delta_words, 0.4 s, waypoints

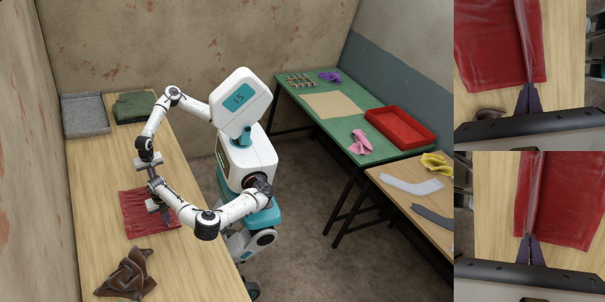R -226 1273 1189, 15 99 6, -91 16 -38, 4. L -128 1271 945, 15 99 6, 91 -17 38, 3. Base. Camera 2134, 7 66 75, 99 -11 0

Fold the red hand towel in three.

R left 20 down 24 near 7 tipaway 1 tipright 4 open 2 L left 21 down 25 near 9 tipaway 1 tipright 4 close 3 B500500500
